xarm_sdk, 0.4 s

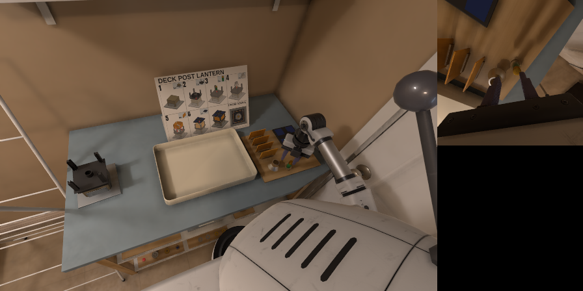R 528 -390 78, 0 0 -100, -71 -71 0, 40. Base. Camera 206 117 789, 54 -27 -80, -34 -93 9
arm.set_servo_cartesian([527.8, -389.5, 77.6, -180.0, 0.3, -45.2])
arm.set_gripper_position(307)
base.move(0.0, 0.0, 0.0)

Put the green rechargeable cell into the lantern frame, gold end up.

arm.set_servo_cartesian([521.5, -405.4, 77.5, -180.1, 0.2, -45.2])
base.move(-0.2, -0.2, 0.0)
